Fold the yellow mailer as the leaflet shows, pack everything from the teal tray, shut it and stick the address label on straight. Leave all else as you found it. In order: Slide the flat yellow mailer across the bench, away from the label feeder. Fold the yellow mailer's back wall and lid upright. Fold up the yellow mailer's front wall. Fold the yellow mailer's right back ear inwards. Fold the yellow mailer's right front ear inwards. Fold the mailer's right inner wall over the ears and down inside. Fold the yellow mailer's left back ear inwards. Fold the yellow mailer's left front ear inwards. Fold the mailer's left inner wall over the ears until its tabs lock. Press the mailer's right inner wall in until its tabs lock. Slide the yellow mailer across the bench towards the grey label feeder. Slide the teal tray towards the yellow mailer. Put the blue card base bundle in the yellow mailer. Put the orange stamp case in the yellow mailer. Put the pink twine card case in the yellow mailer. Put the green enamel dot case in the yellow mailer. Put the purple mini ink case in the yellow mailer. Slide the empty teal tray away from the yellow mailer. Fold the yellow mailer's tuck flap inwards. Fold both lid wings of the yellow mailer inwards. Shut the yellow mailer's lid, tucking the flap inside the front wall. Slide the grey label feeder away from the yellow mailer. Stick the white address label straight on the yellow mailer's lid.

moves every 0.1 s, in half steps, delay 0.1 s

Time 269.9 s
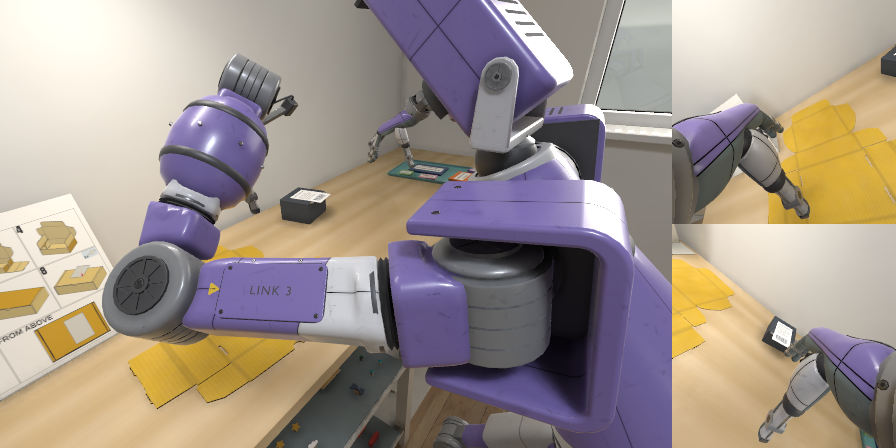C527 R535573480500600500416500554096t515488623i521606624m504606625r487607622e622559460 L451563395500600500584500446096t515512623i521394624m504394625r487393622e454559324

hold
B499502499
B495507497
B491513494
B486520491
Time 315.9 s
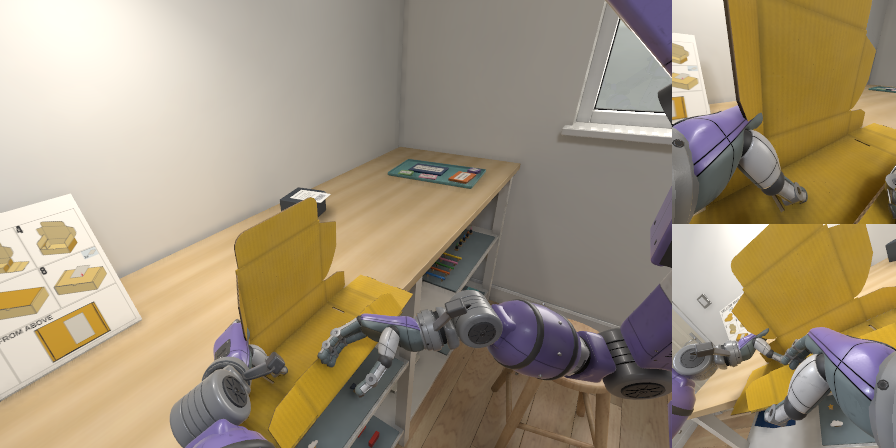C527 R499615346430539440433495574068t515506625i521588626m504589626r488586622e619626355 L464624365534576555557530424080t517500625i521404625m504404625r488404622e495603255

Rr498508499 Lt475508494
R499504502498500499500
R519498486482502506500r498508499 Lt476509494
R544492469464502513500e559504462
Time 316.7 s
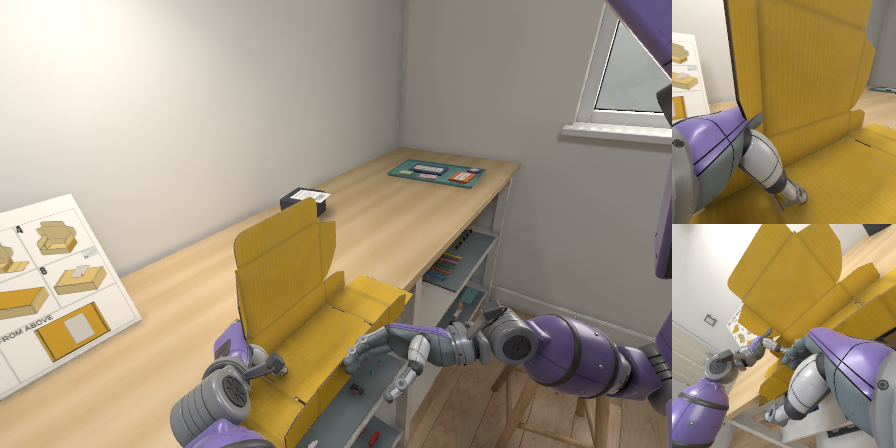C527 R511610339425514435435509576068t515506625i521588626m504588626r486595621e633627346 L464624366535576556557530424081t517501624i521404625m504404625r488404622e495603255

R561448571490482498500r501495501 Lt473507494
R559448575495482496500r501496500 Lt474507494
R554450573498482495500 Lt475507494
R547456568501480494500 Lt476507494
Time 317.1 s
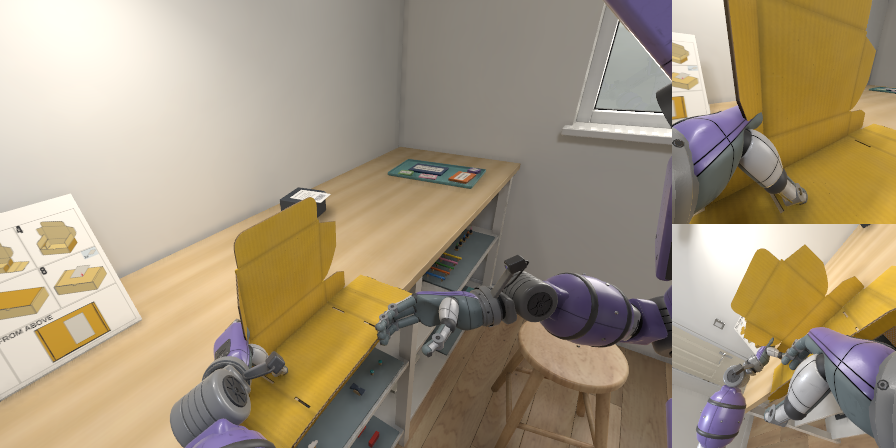C527 R524600350432508427428517568068t515506625i521588626m504588626r487590622e646614368 L464624366535576556557530424081t517501625i521404625m504404625r488404622e495603255

R538464570507480490500e537340618 Lt477508495
R529472575517480485500e521378574
R523476573523478486500
R517482568531474483500 Lt478508495
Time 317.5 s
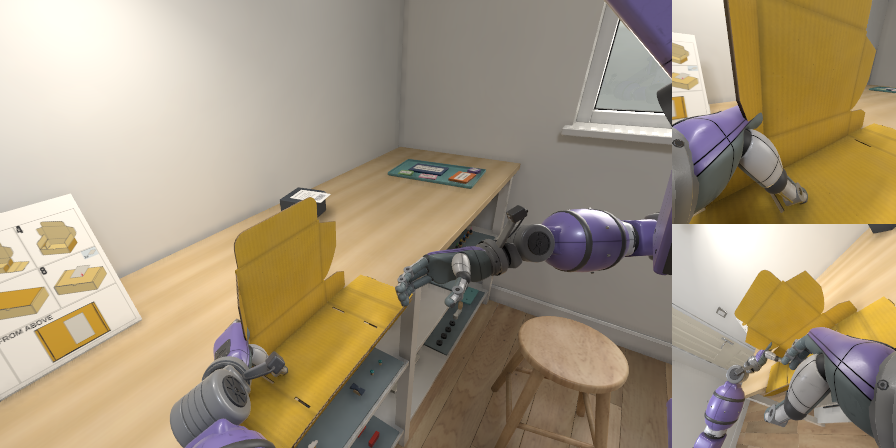C527 R534592365444517419421518558068t515506625i521588626m504588626r487589621e655584391 L464624366534576556557530424081t518500625i521404625m504404625r488404622e495603255

R506490572540470478500
R492500579550472475500
R479510585554474475500
R462520584553482477500 Lt478508495
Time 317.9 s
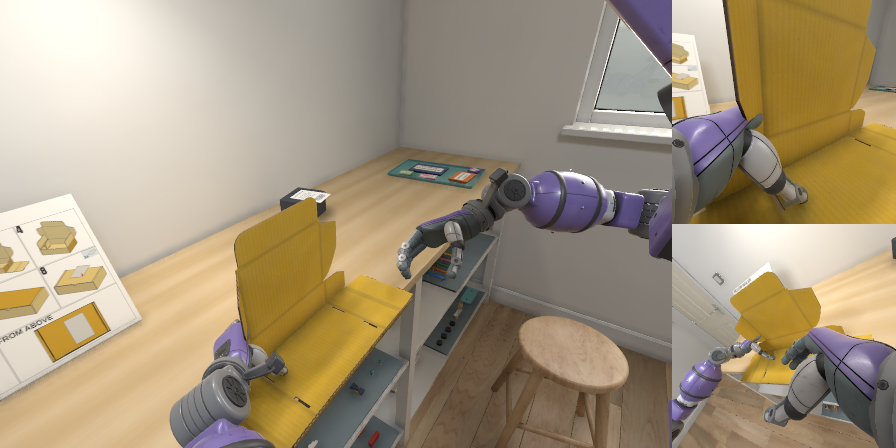C527 R536591382468552421412515546068t515506625i521588626m504588626r487589621e644579400 L464624366534576555557530424081t518500625i521404625m504404625r488404622e495603255

R447530580546492483500
R434536574540502489500
R428542567530510495500 Lt478508495
R423544563526516500500 Lt479508495
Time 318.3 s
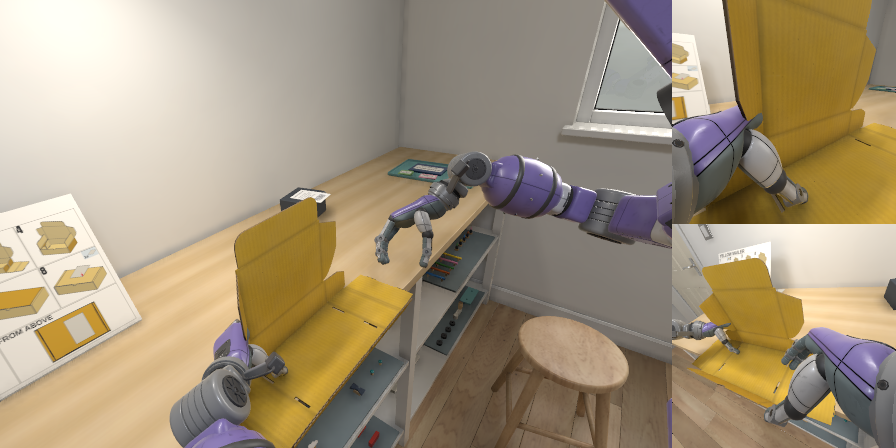C527 R528597397479575437411512545068t515506625i521588626m504588626r487589621e630582403 L464624366534576555557530424081t518501624i521404625m504404625r488404622e495603255

R421546562523516501500
R424548557522516500500
R427554549522516500500 Lt482510495
R442560530516512503500 Lt484510495
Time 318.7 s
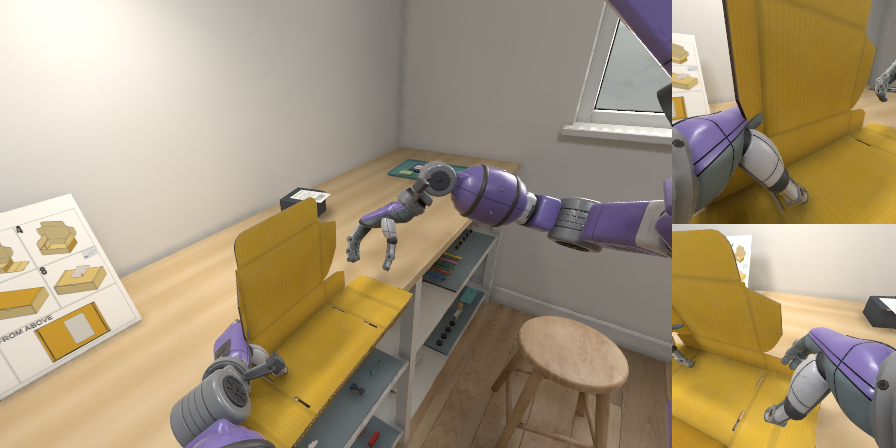C527 R510608412474585455417504556068t515506625i521588626m504588626r487589621e612587402 L464624366534576556557530424081t518501624i521404625m504404625r488404622e496603255

R460564503 Lt482510495
R481552490 Lt488512496
R492526494502502501500 Lt485511496
hold
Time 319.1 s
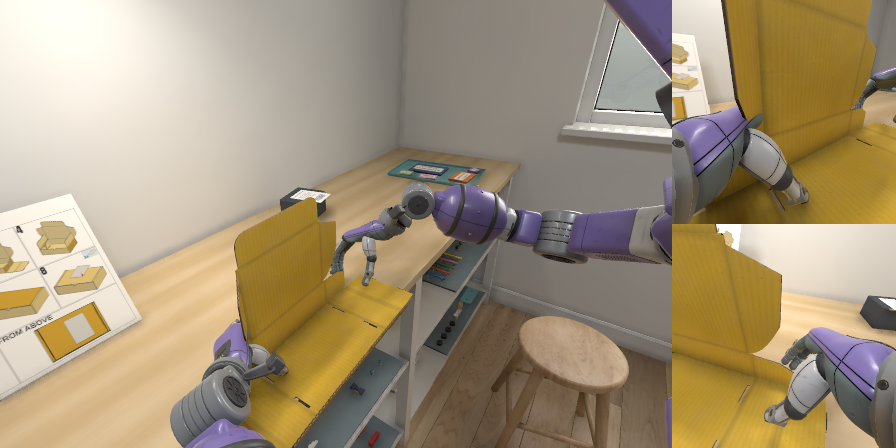C527 R504618413471587460419500559068t515506625i521588626m504588626r487589621e608591400 L464624366534576555557530424082t520501624i521404625m504404625r488404622e496603255

R498502499 Lt487512496
Lt488512496
R510502491 Lt490512496
R528500475501500498500
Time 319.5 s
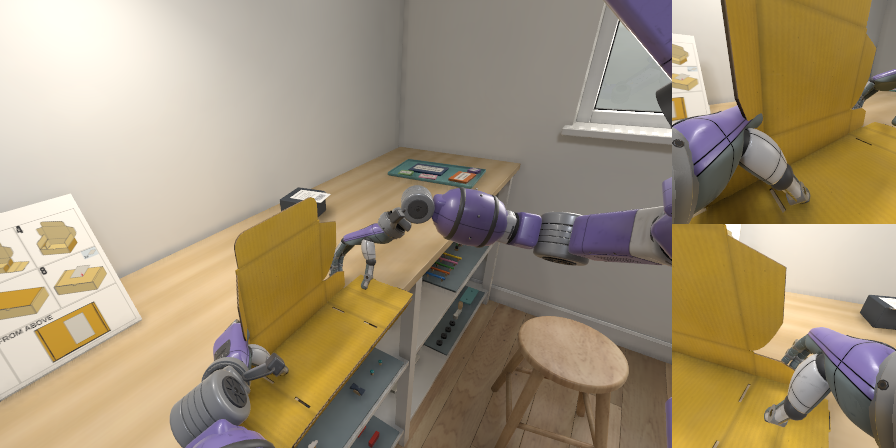C527 R503619413471588461419500559068t515506625i521588626m504588626r487589621e610591400 L464624366534576555557531423082t521501624i521404625m504404625r488404622e496603255

R537498459503500497500
R534498451503500497500
R523500447505500498500
R509500443508502501500i501498500e519506497
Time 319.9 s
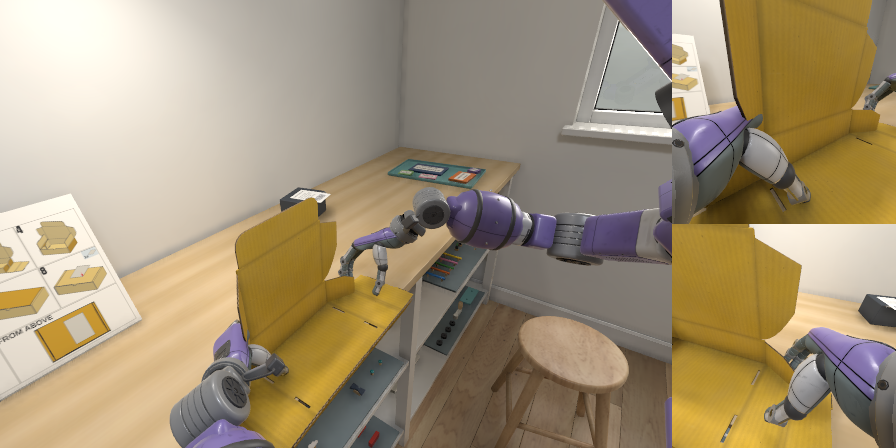C527 R510618405472589463420500560069t515506625i520590625m504588626r487589621e616592400 L464624366534576555556531423082t522501623i521404625m504404625r488404622e496603255

R495502439512504503500i501497500
R482506440516506504500
R466506447519506506500
R454506454521506507500i501498500
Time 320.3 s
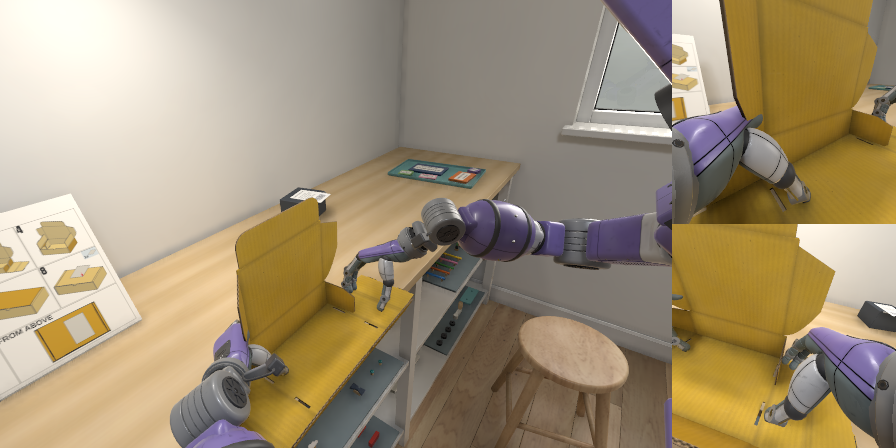C527 R510619394470591472422493562068t515506625i521588625m504588626r487589621e617595398 L464624366534576555556531423082t522501623i521404625m504404625r488404622e495603255

R446506468517506505500
R441506479514504502500
R460488492510502502500
R490460498i500501500
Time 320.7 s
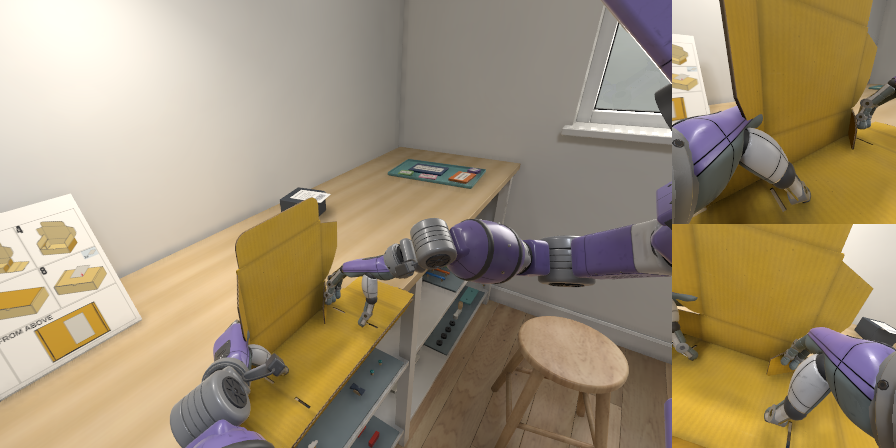C527 R499620387466593485425482563067t515506625i522586625m504588626r487589621e606601393 L464624366534576555556531423082t522501623i521404625m504404625r488404622e495603255

R524446504497498501500i499502500
R552456511488496497500
R574476516480494496500e574466529
R589500520475492494500
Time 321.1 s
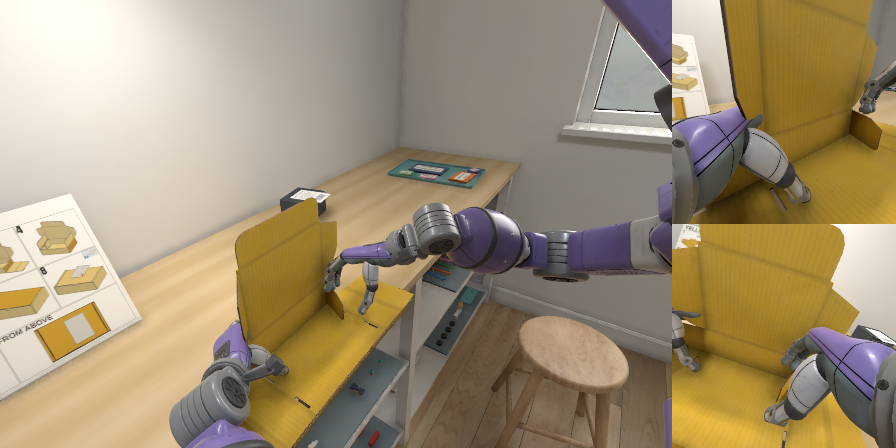C527 R503611387465592484424483563067t515506625i521588625m504588626r487589621e608598396 L464624366534576555556531423082t522501623i521404625m504404625r488404622e495603255

R595516523472492495500
R588526522474492495500
R563538525480494496500
R528550525490496498500
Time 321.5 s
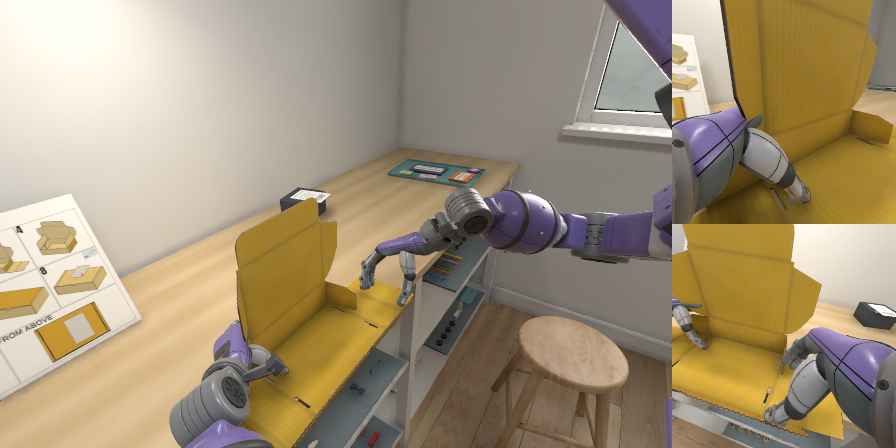C527 R522612391470589466421496561068t515506625i521588625m504588626r487589621e629590399 L464624366534576555556531423082t522501623i521404625m504404625r488404622e496603255

R495538528
R470510531502500496500
R452488525504500495500
R446480514504500495500
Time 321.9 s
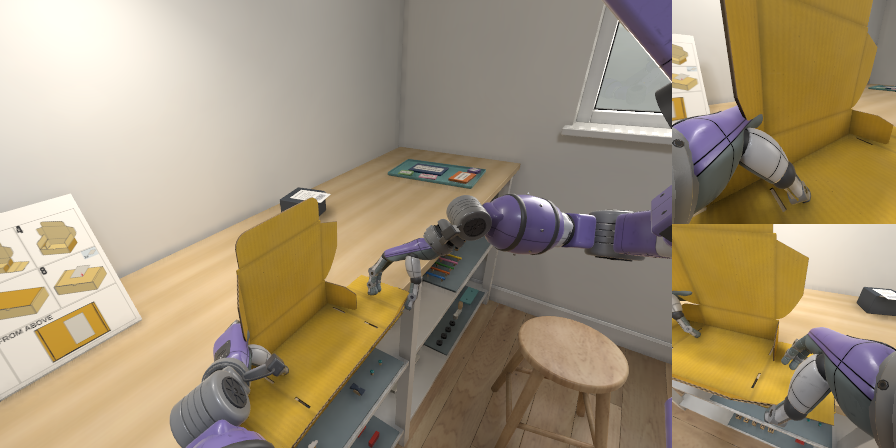C527 R523619396472588461419500559068t515505624i521588625m504588626r487589621e631590399 L464624366534576555556531423082t522501623i521404625m504404625r488404622e496603255

R445480501506500496500
R445482487506500496500t501502500
R448488474506500496500
R454494461509500495500t502502500
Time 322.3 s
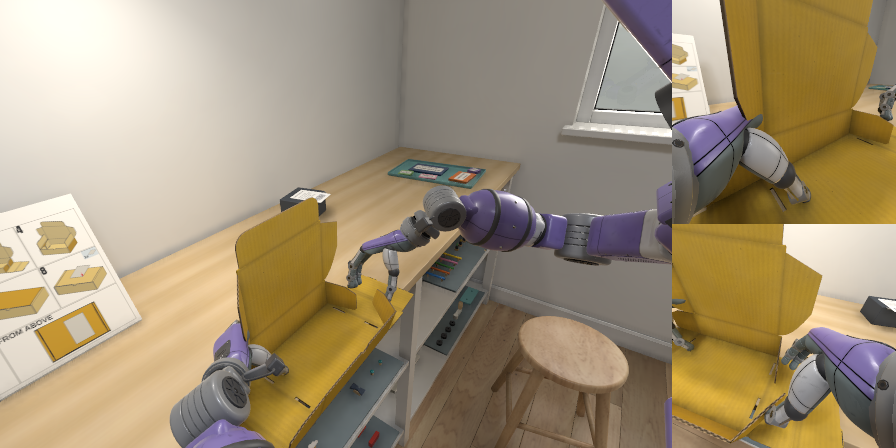C527 R511614396475590465419500559069t514504624i521588625m504588626r487589621e614593399 L464624366534576555556531423082t522501623i521404625m504404625r488404622e496603255

R464502452511502494500t502502500
R475506446512502492500
R489512443509500493500t502501500
R502516444507500494500t502501500
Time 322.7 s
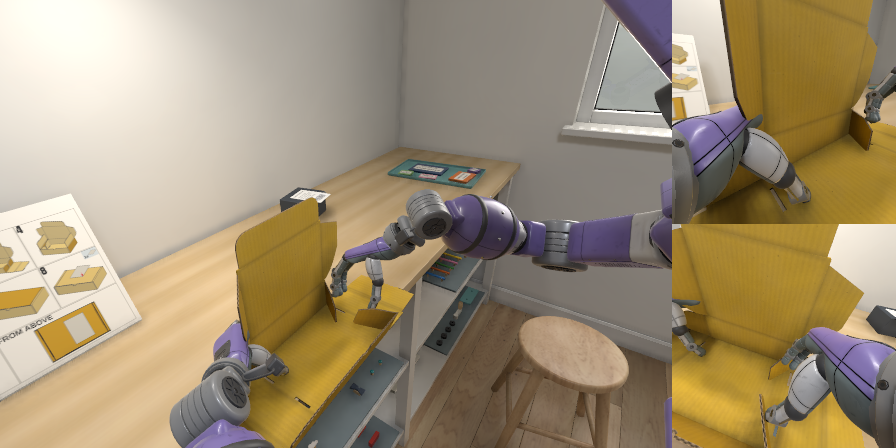C527 R505614387478593471420500559067t514506624i521588625m504588626r487589621e606594398 L464624366534576555556531423082t522501623i521404625m504404625r488404622e496603255

R508500466t502500500i501500500e494500499
R504468502
R502446527t501499500
R499440532t501498500
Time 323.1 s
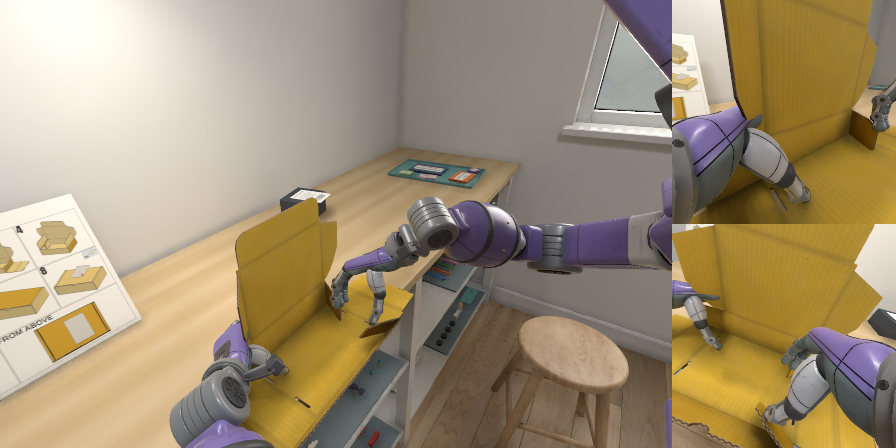C527 R505613381481595475420500560066t516507624i521588625m504588626r487589621e603594397 L464624366534576555556531423082t522501623i521404625m504404625r488404622e495603255

R498454525t499498500i499500500
R498478514
hold
hold
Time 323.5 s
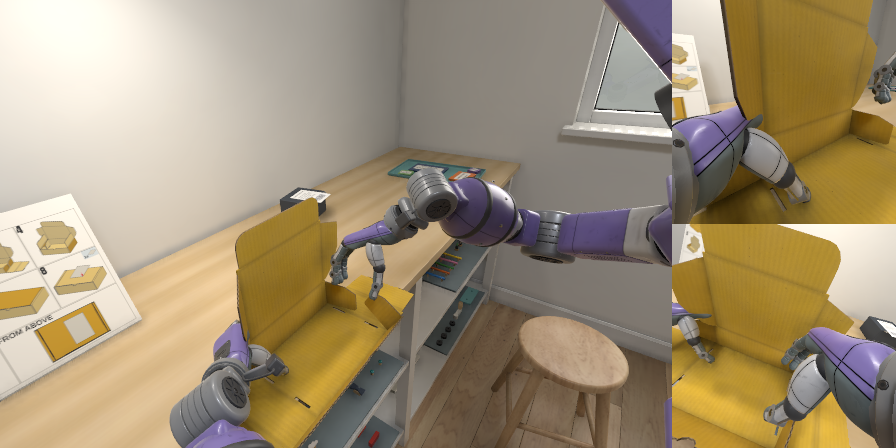C527 R506604386481595474420500559068t516506624i521588625m504588626r487589621e602590400 L464624366534576555556531423082t522501623i521404625m504404625r488404622e495603255

hold
hold
hold
R497502503
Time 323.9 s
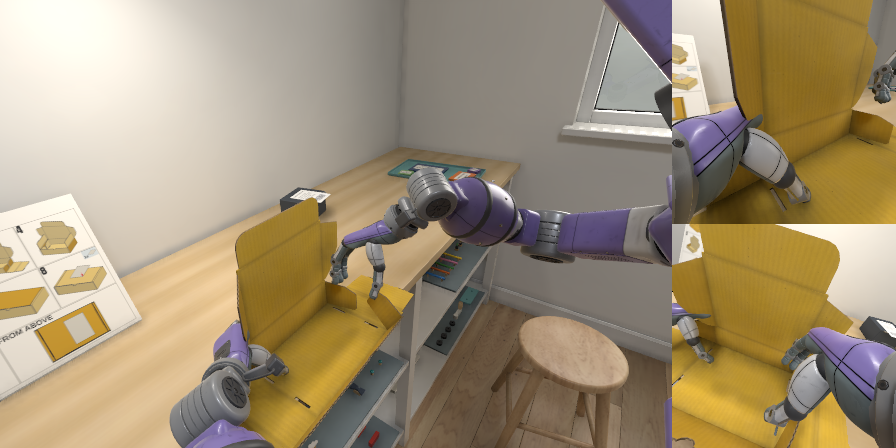C527 R506604386481595474420500559068t515505624i521588625m504588626r487589621e602590400 L464624366534576555556531423082t522501623i521404625m504404625r488404622e495603255

hold
R497502501
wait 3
Rt500498501i501503501m501501500r500498500
Rt500492501i502509501m501506501r500480495
Rt500487500i502513500m502512501r501461479
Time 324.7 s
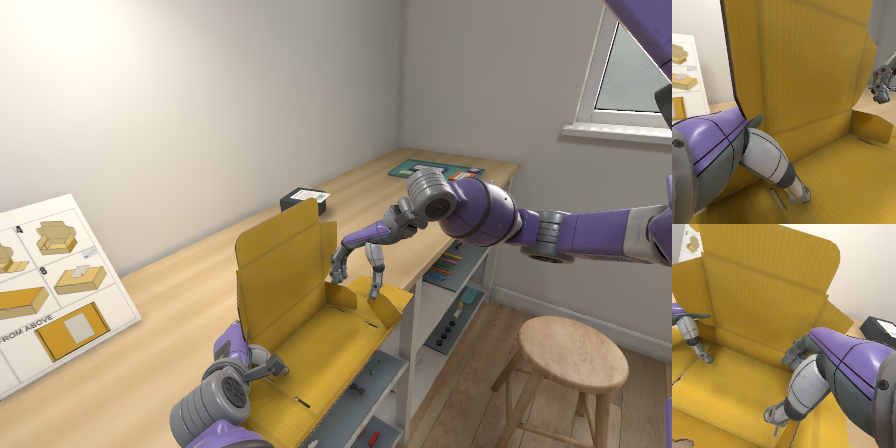C527 R505604386481595474420500559069t515505624i521589626m504588626r487589621e602590400 L464624366534576555556531423082t522501623i521404625m504404625r488404622e495603255

Rt500486498i502511499m502515500r502456456
Rt500490498i501508498m502512499r502472453
Rr502490467
Rm500503499r501499486
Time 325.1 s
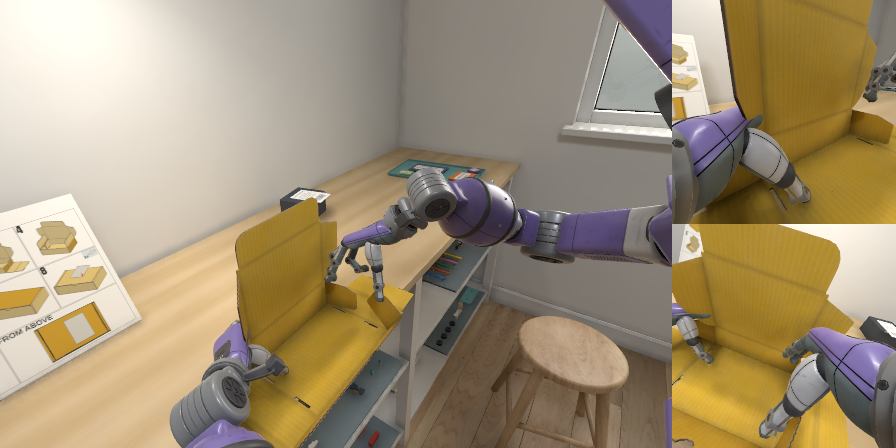C527 R505604386481595474420500559096t515490624i523603625m506604626r489541581e602590400 L464624366534576555556531423082t522501623i521404625m504404625r488404622e495603255

hold
hold
Re494522484
Re485544468
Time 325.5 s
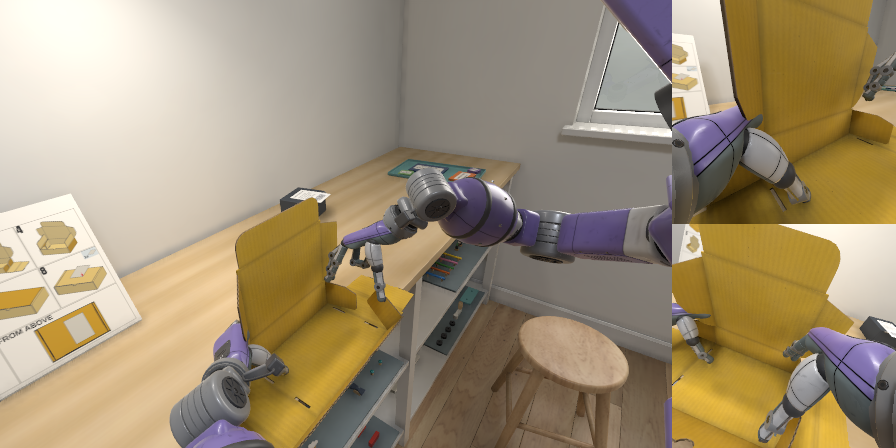C527 R505604386481595474420500559096t515488623i523603625m506606625r490540567e602590400 L464624366534576555556531423082t522501623i521404625m504404625r488404622e495603255

Re479554458
Re474554454
R497502501500500500500e470550453
Re481532468
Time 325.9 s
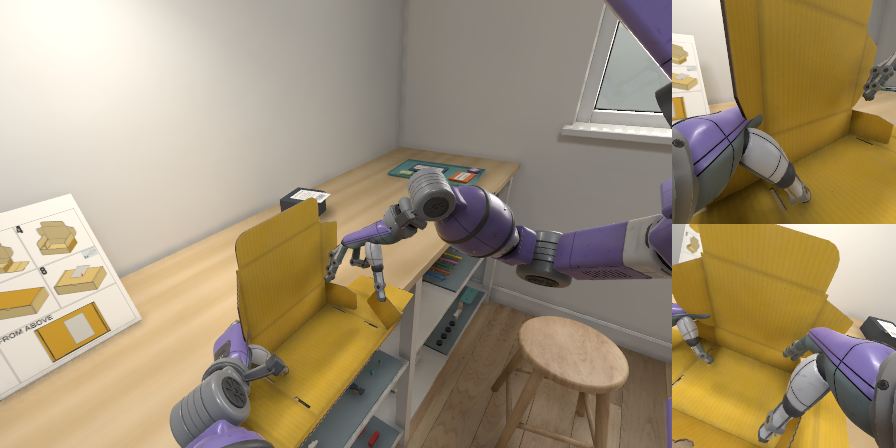C527 R505604386481595474420500559096t515488623i523603625m506607625r490540567e597600392 L464624366534576555556531423082t522501623i521404625m504404625r488404622e496603255

hold
hold
R544504493485506515500t500502501i500498500m500497500
R591506484469514532500t500508501i500492500m500491500
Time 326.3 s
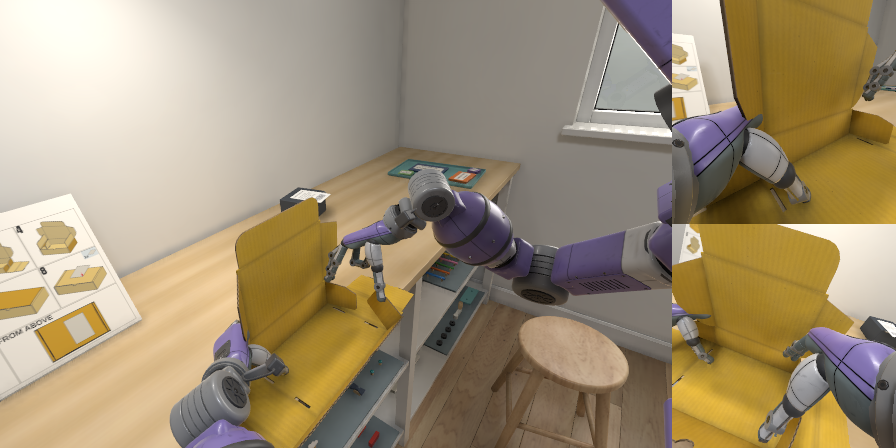C527 R505604386480595474420500559096t515488623i523603625m506607625r490540567e595604388 L464624366534576555556531423082t522501623i521404625m504404625r488404622e495603255

R614512483463518541500t500511501i501490500m500487500
R609518483461518542500t500514501m500488500e666558410
R596532489460516544500m500494500e650554372
R590548497457518545500i500496500m500495500e634544344
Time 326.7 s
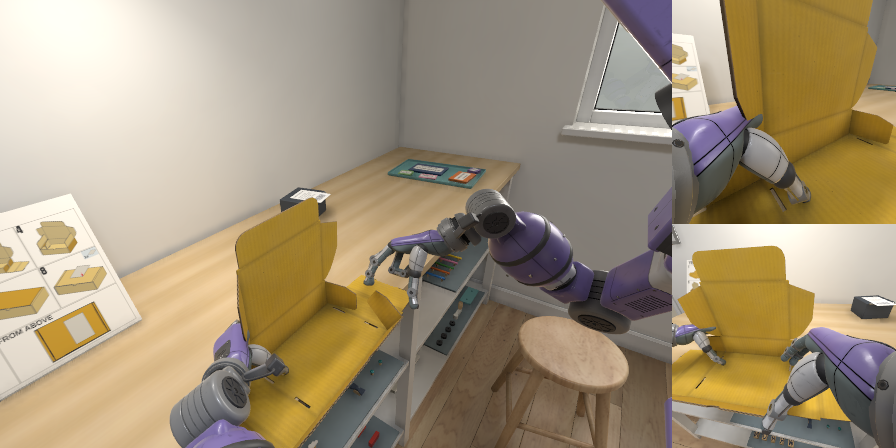C527 R525605382453577457428495569080t515498625i524593626m506594625r490540567e625616376 L464624366534576555556531423082t522501623i521404625m504404625r488404622e496603255

R582568507456520547500t500502498i500496500m500496500e612524339
R571586517456522548500t500506500i499491500m500491499r500500498e584504353
R556600526456522547500t500501500i500498500m500498500r500500499e542502381
R545610532458522543500t500510500i500495500m500495500
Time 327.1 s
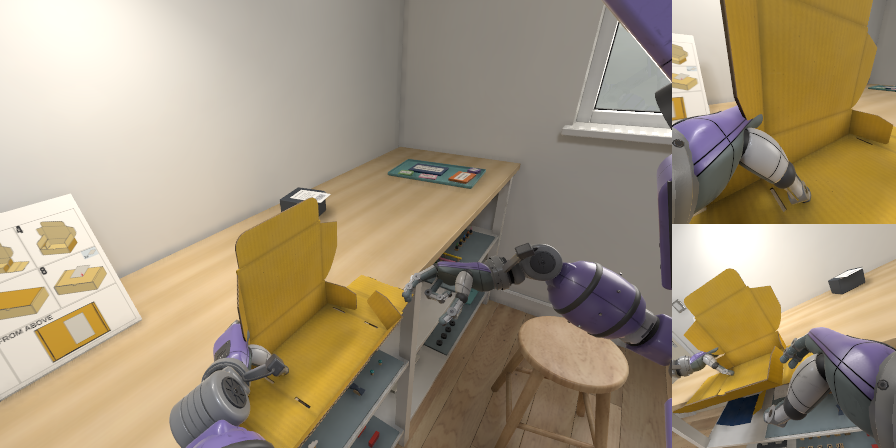C527 R541617382427542446439494579067t515506625i524588625m506588625r490540566e648621345 L464624366534576555556531423082t522501623i521404625m504404625r488404622e496603255

R521600528468518534500t500498500i500503500m500503501r500500501e470518444
R491576520482512521500e464516487
R465546522492506509500e467512521
R451520529
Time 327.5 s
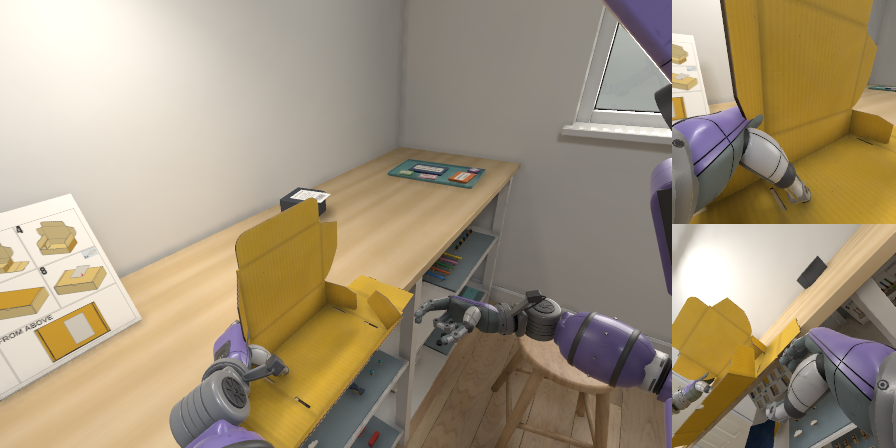C527 R545635387414510450450499587064t515508625i524587626m506587625r490540566e644624333 L464624366534576555556531423082t522501623i521404625m504404625r488404622e495603255

R459502524
R479500513
hold
hold
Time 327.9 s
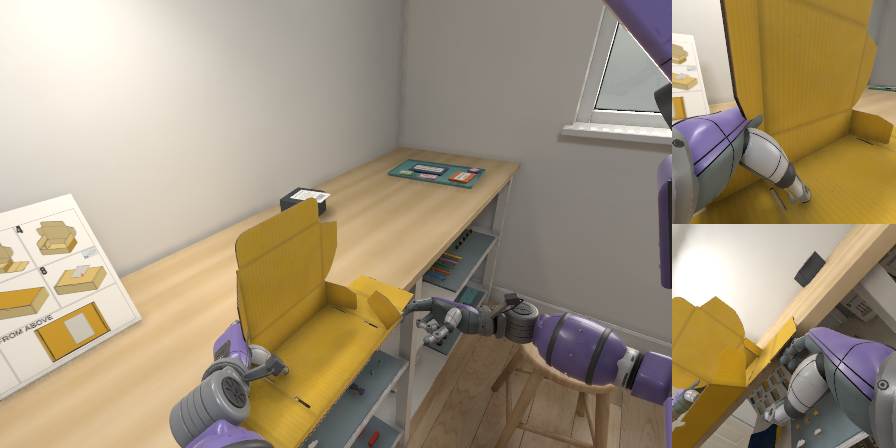C527 R538637392413508451451500587067t515506625i524588625m506588626r490540566e639626338 L464624366534576555556531423082t522501623i521404625m504404625r488404622e496603255

R500500500
Re515494515
Re533484536
Re539478547
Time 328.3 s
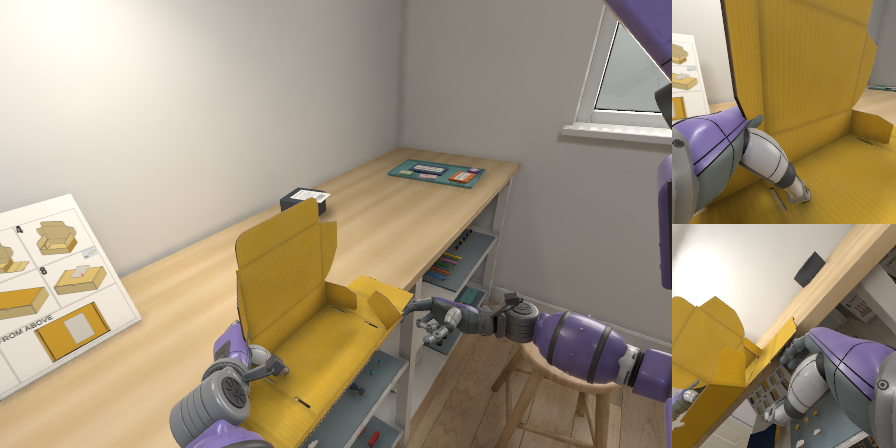C527 R538637392413508451451500587067t515506625i524588625m506588626r490540566e640625339 L464624366534576555556531423082t522501623i521404625m504404625r488404622e496603255

Re538476549
Re534476549
Re527476544
R499488502
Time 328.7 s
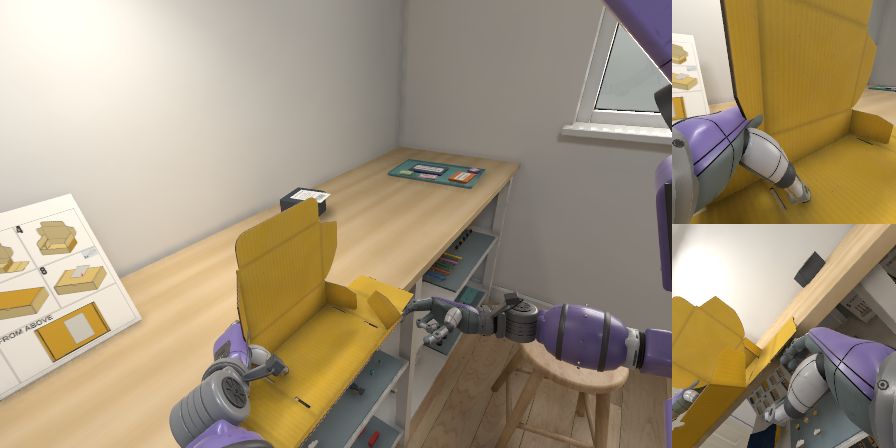C527 R538637392413508451451500587067t515506625i524588625m506588626r490540566e649619351 L464624366534576555556531423082t522501623i521404625m504404625r488404622e495603255

R501462503
R498442499504502502500
R494438493513506505500
R487442486525510513500
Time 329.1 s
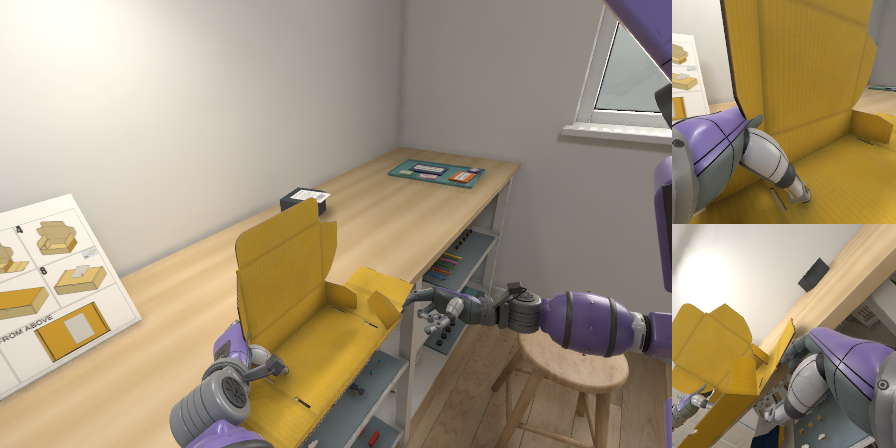C527 R538629391413509452452498588067t515506625i523588625m506588626r490540566e653616355 L464624366534576555556531423082t522501623i521404625m504404625r488404622e496603255

R479444478538516518500i501500500e472536432
R474450474543522522500i502500500e445550399
R473460471544526523500e420552375
R472470473544526523500e400544366
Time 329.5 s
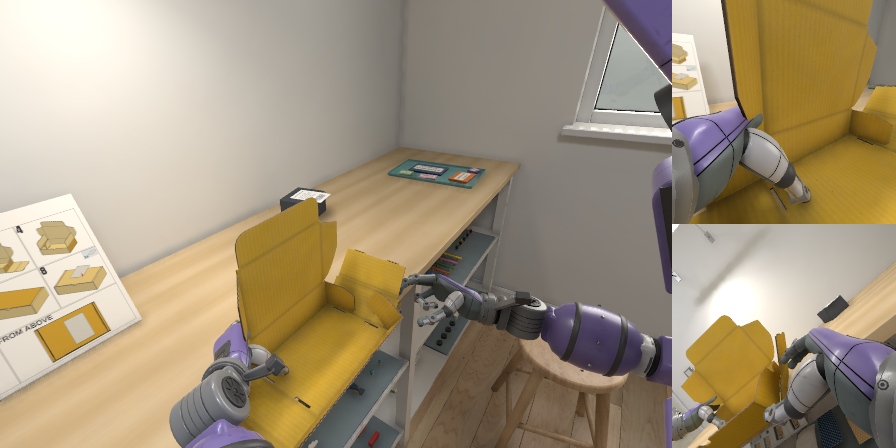C527 R533618387406508467466468588068t515506625i523588625m506588626r490540566e649621343 L464624366534576555556531423082t522501623i521404625m504404625r488404622e495603255

R471480477543526522500e392526380
R470486483537520516500e415514425
R467490490528510505500e452508480
R467494501521500496500e486506527
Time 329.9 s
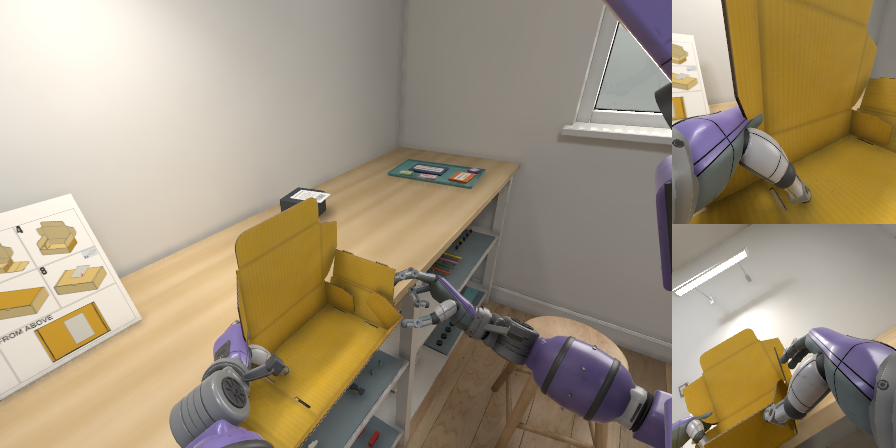C527 R528613384401503484485441579068t515505625i524588625m506588626r490540566e629627320 L464624366534576555556531423082t523501623i521404625m504404625r488404622e496603255

R466496507516494487500i500499500m500499500e504504556
R464494509514488482500t500506500i499496500m500496499r500500499
R465494507516484478500r500500497
R467494501521478476500t500507500m500497500
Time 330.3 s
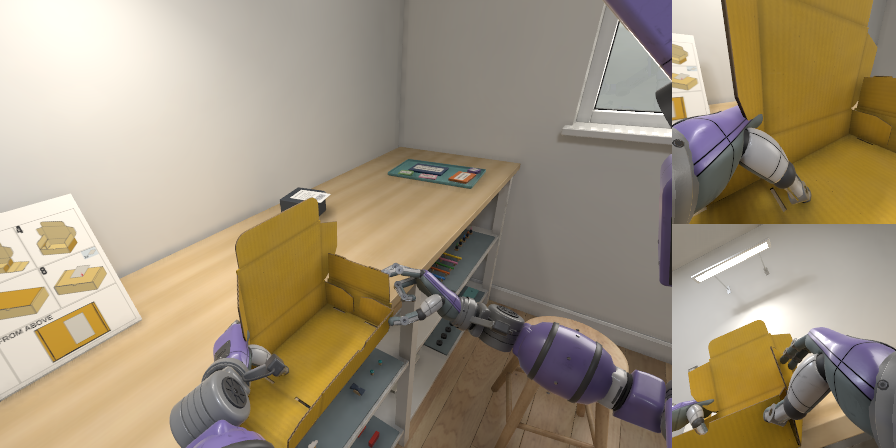C527 R521612384403514479475433570065t515507625i524587625m506586625r490540566e629628330 L464624366534576555556531423082t522501623i521404625m504404625r488404622e496603255

R471496492527468472500t500507500i500496500m500497500r500500497e534470636
R476502490533466468500i500496500m500497500r500500497e533452649
R482506492539472464500m500497500r500500497e528436649
R486510496543478464500t499502500i501498500m500499500r500501498e523418645
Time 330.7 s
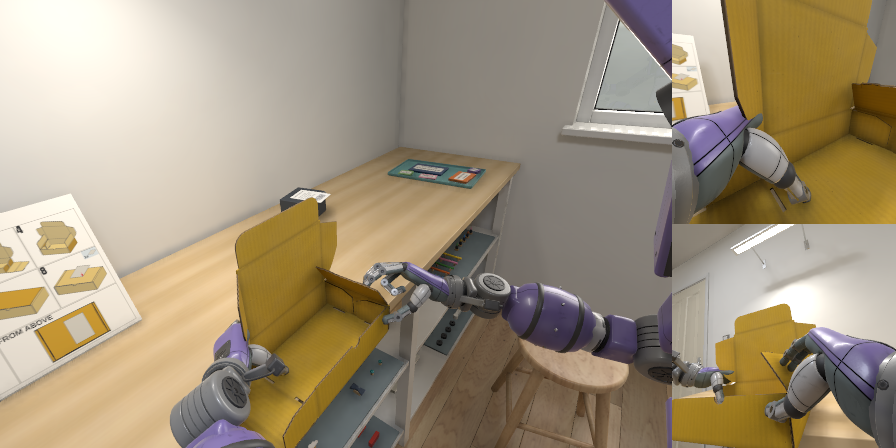C527 R516612383414539466449429548057t517511625i523584625m506582625r490540562e636622357 L464624366534576555556531423082t522501623i521404625m504404625r488404622e496603255

R492510499548482464500t496500500i501500500m500500501e514408632
R496508500548482464500t494498500
R499504502544482462500t496499500i500501500m500501501r500500501
R501502503542480461500t497499499i500501500r500500502
